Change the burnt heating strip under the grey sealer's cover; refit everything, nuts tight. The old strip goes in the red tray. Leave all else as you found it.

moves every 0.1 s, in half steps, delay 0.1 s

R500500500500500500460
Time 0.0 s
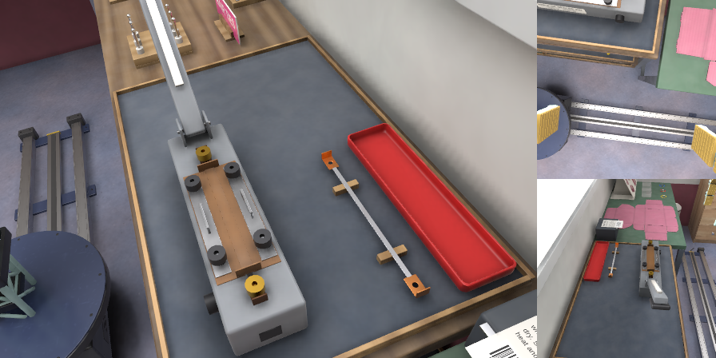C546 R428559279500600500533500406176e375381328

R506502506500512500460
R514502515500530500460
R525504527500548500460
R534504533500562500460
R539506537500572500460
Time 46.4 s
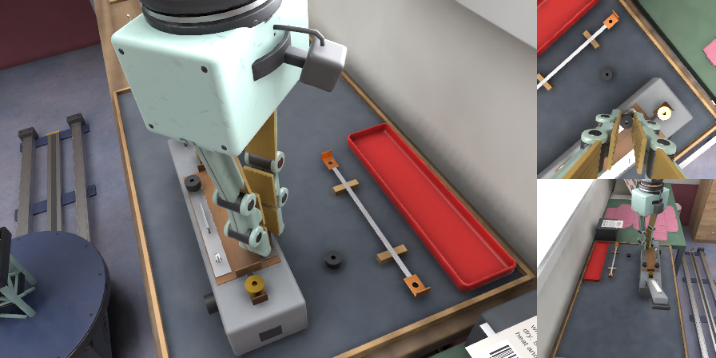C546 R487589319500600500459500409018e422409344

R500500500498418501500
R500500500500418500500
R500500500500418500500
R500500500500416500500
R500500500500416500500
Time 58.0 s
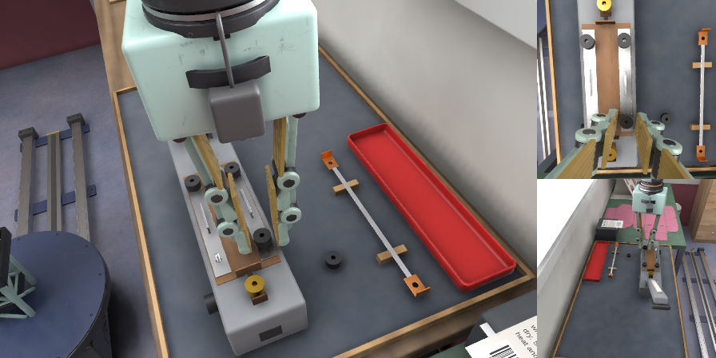C546 R487589319500600500599500510028e422409344

R500500500500580500500
R500500500500582500500
R500500500500582500500
R500500500500582500500
R500500500500580500500
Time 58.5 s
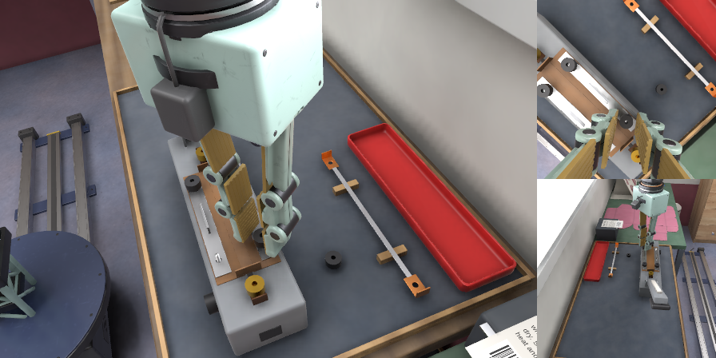C546 R487589319500600500584500446028e422409344

R500500500500582500500
R500500500500582500500
R498500501500580500500
R498500501500580500500
R500500500500582500500
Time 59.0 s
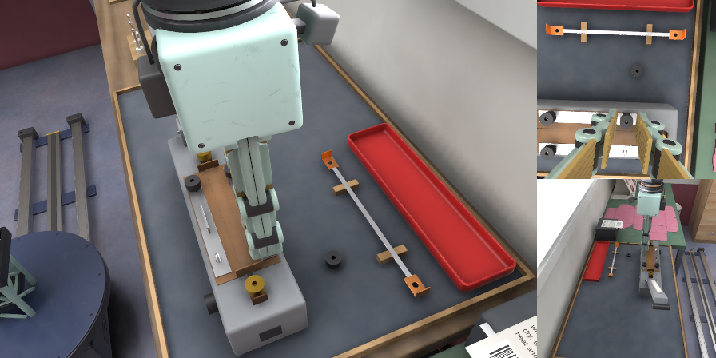C546 R487589319500600500517500401028e422409345

R500500500500582500500
R500500500500582500500
R500500500500580500500
R500500500500580500500
R500500500502582499500
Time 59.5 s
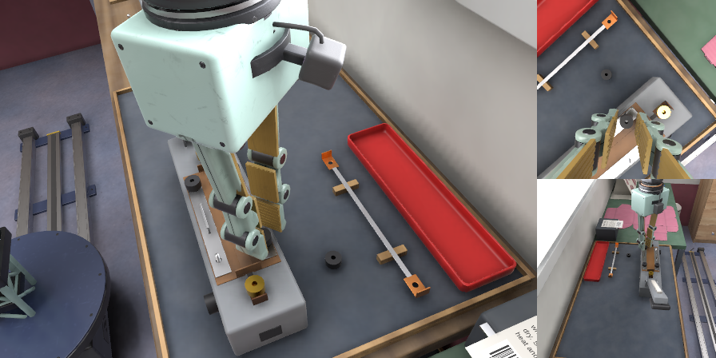C546 R487589319500600499445500417028e422409345

R500500500502582499500
R500500500500582500500
R501500502500582500500
R500500500500580500500
R500500500500580500500
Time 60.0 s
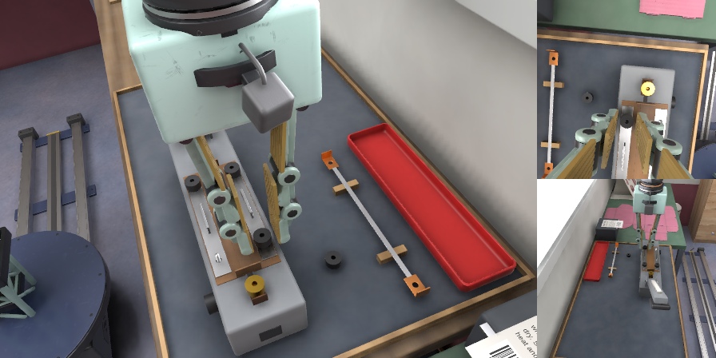C546 R487589319500600500402500478028e422409345

R500500500500582500500
R500500500500582500500
R500500500500580500500
R500500500500580500500
R500500500500582500500
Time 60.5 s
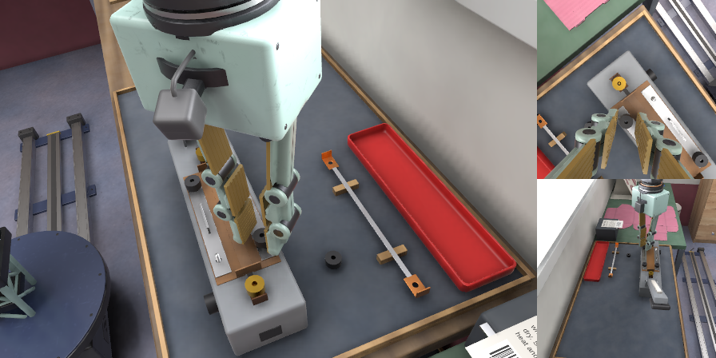C546 R487589319500600500414500550028e422409345

R500500500500582500500
R500500500500582500500
R500500500500582500500
R502500499500570500500
R502500499500540500500
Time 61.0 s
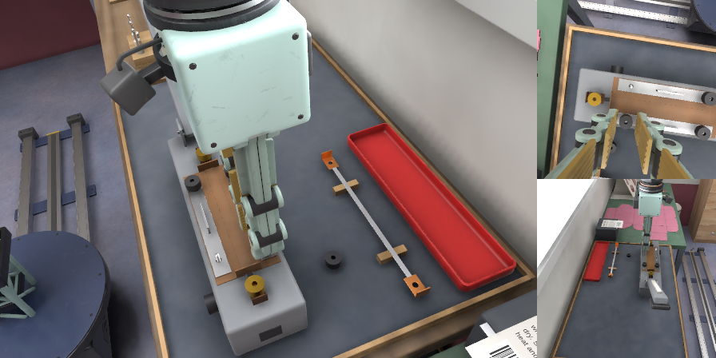C546 R487589319500600500471500596028e422409345

R500500500
hold
R500500500500500500472
hold
hold
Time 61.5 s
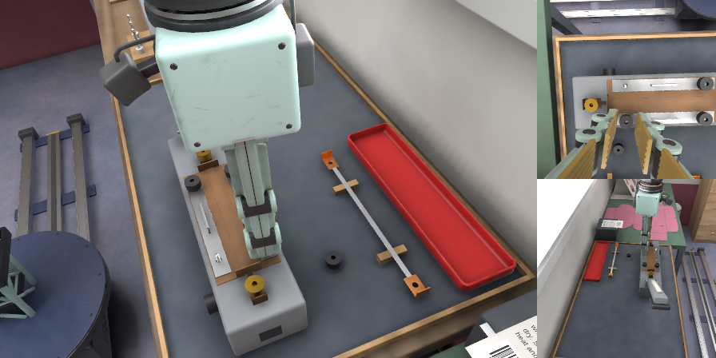C546 R487589319500600500483500598025e422409345

hold
hold
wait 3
R500500500500466500500
R500500500500432500500
R500500500500418500500
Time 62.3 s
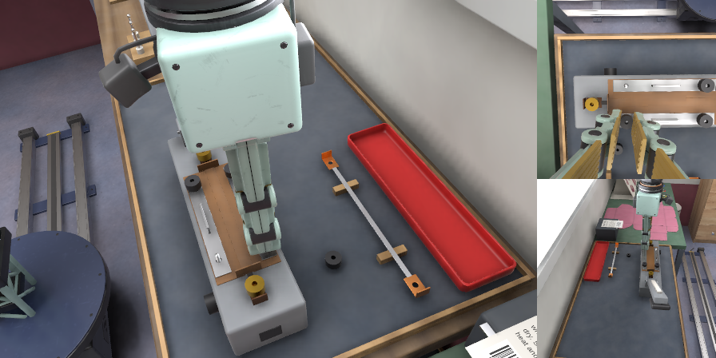C546 R487589319500600500474500596018e422409345

R500500500500420500500
R500500500500420500500
R500500500500418500500
R500500500500418500500
R500500500500418500500
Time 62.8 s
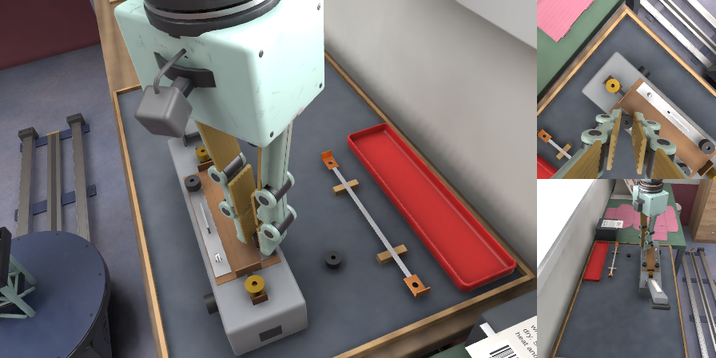C546 R487589319500600500415500552018e422409345

R500500500500418500500
R500500500500418500500
R500500500500420500500
R500500500500420500500
R500500500500418500500
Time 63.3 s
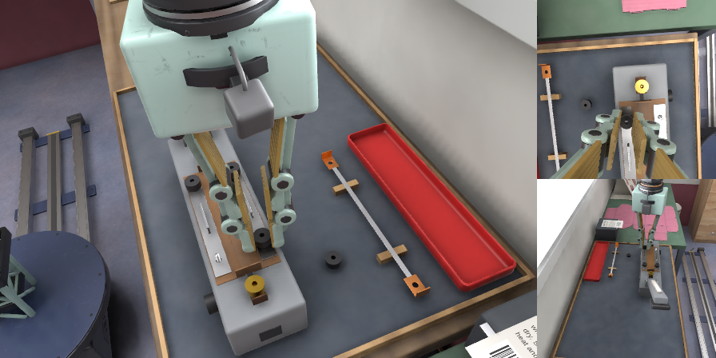C546 R487589319500600500402500480018e422409345

R500500500500418500500
R500500500500418500500
R500500500500418500500
R500500500500420500500
R500500500500420500500
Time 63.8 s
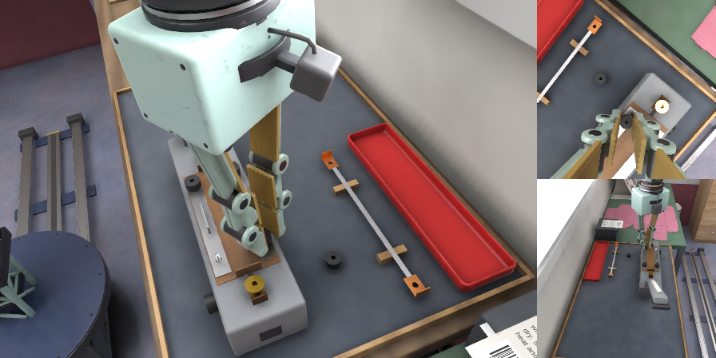C546 R487589319500600500437500422018e422409345

R500500500500418500500
R500500500500418500500
R500500500500418500500
R500500500500418500500
R500500500500420500500
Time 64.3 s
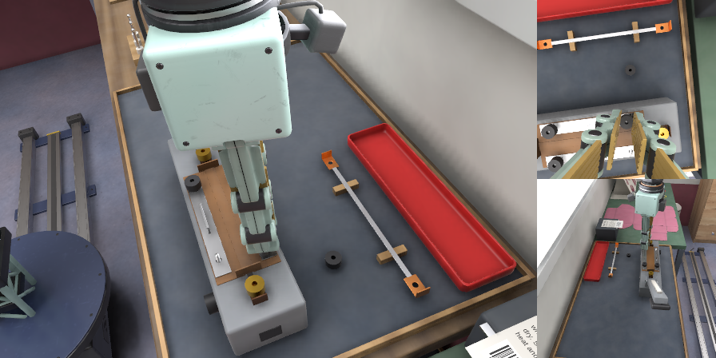C546 R487589319500600500515500401018e421409344

R500500500500420500500
R500500500498418501500
R500500500498418501500
R500500500500418500500
R500500500500418500500
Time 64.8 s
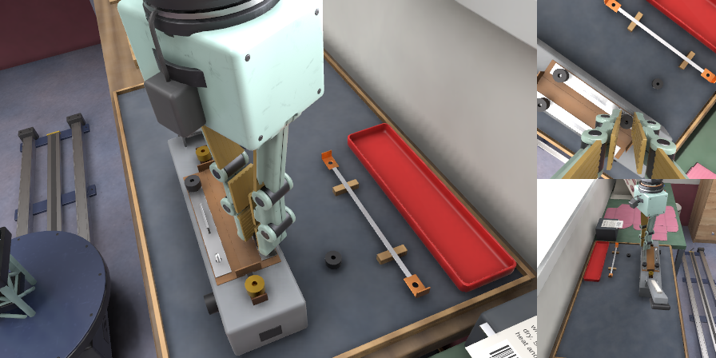C546 R487589319500600500578500438018e422409345

R500500500500418500500
R500500500500418500500
R500500500500420500500
R500500500500420500500
R500500500500420500500
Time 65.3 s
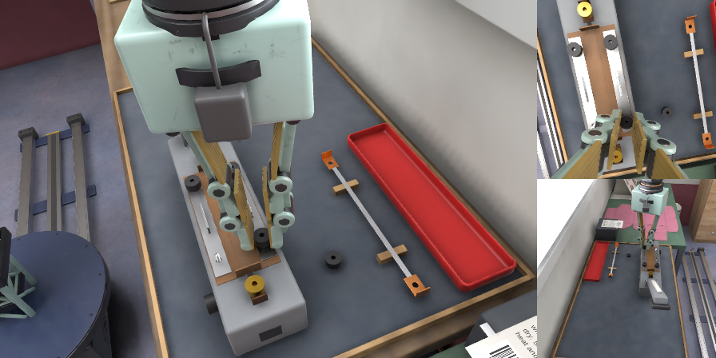C546 R487589319500600500600500509018e422409345

R500500500500418500500
R500500500500418500500
R500500500500418500510
R500500500500440500500
R500500500500472500500
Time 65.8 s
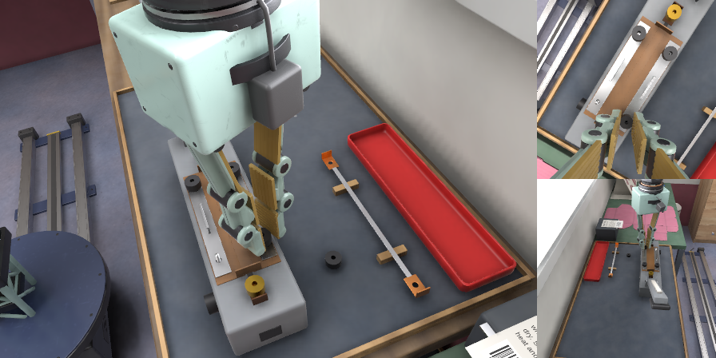C546 R487589319500600500572500569018e422409345

hold
hold
R500500500500522500500
R500500500500554500500
R500500500500576500500
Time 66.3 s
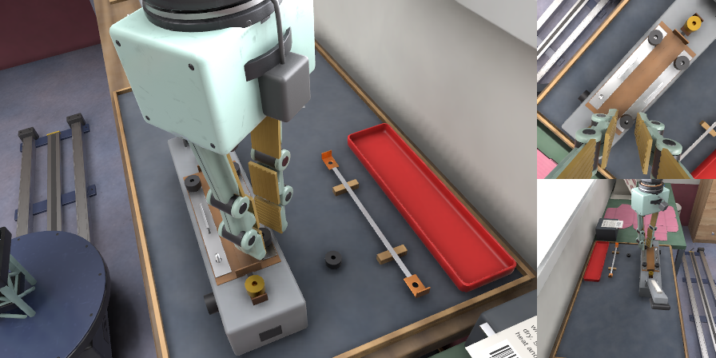C546 R487589319500600500561500579028e422409345

R500500500500582500500
R500500500500582500500
R500500500500582500500
R500500500500582500500
R500500500500582500500
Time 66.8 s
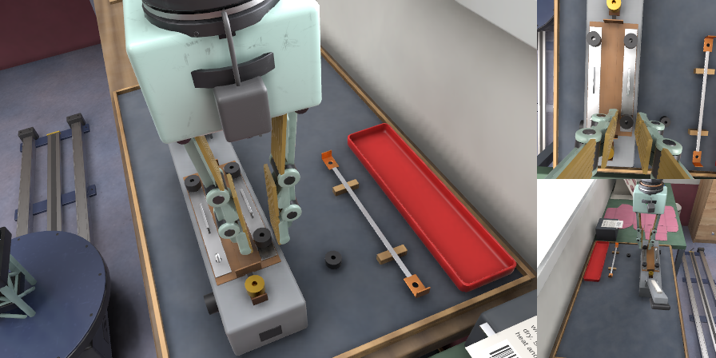C546 R487589319500600500598500518028e422409344

R500500500500582500500
R500500500500582500500
R500500500500580500500
R500500500500580500500
R500500500500582500500
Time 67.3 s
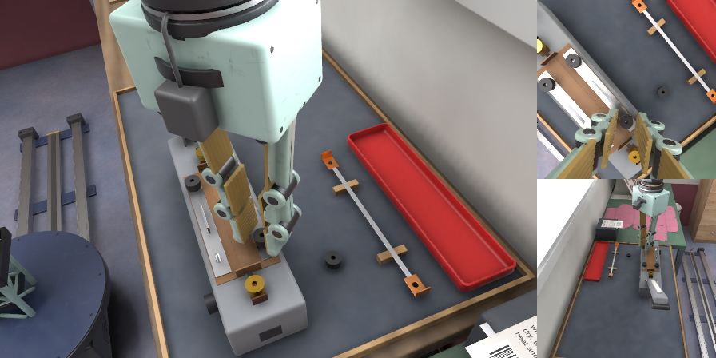C546 R487589319500600500584500446028e421409344

R500500500500582500500
R500500500500582500500
R500500500500580500500
R500500500500580500500
R500500500500582500500
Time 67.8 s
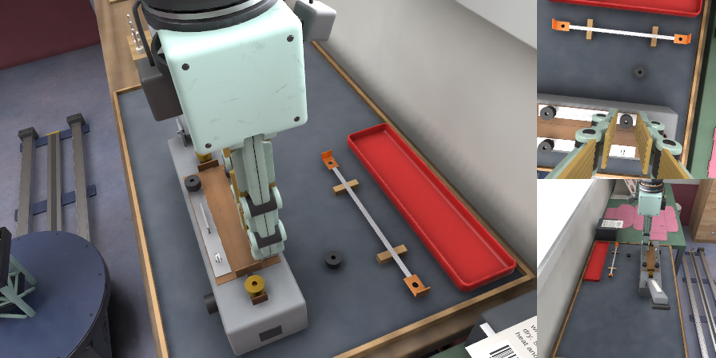C546 R487589319500600500524500403028e421409345

R498500501500582500500
R498500501500580500500
R500500500500582500500
R500500500500582500500
R500500500500580500500
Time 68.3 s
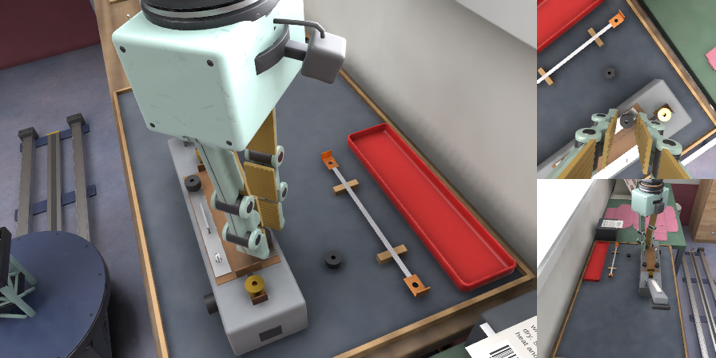C546 R487589319500600499451500413028e422409345

R500500500502580499500
R500500500502582499500
R500500500500582500500
R501500502500560500500
R500500500500528500500
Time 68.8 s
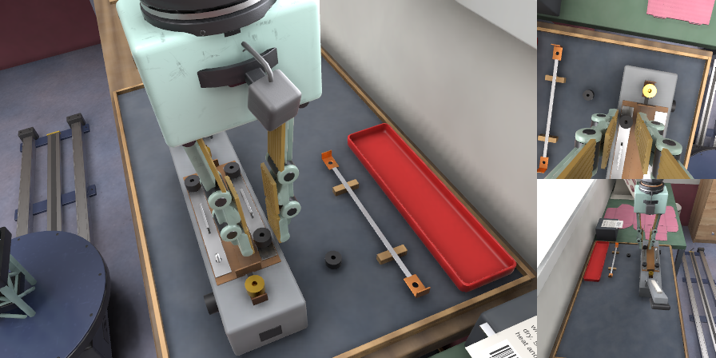C546 R487589319500600500404500470028e421409345

hold
R500500500500500500472
hold
hold
hold
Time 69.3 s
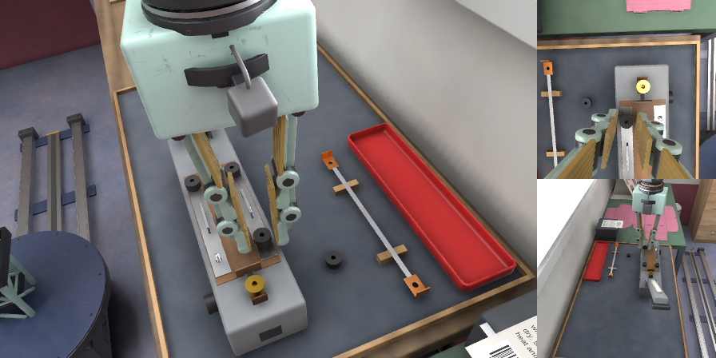C546 R487589319500600500401500483026e421409345

hold
hold
hold
hold
R500500500500464500500
R500500500500430500500
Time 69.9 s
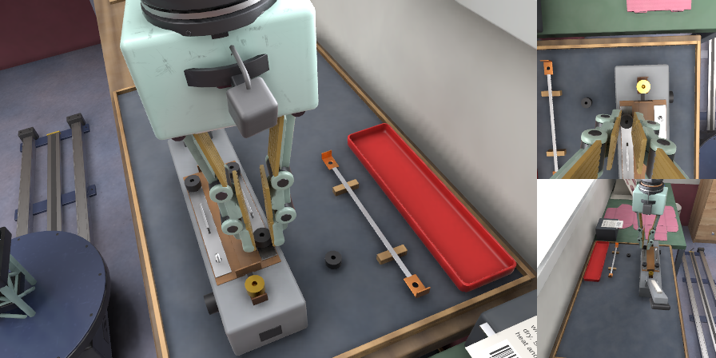C546 R487589319500600500402500480018e421409345

R500500500500418500500
R500500500500418500500
R500500500500416500500
R500500500500416500500
R500500500500418500500
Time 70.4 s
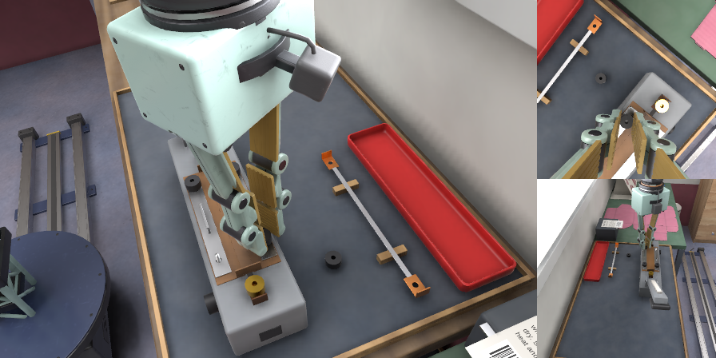C546 R487589319500600500443500418018e421409345

R500500500500418500500
R500500500500416500500
R500500500500416500500
R501500502498416501500
R501500502498416501500
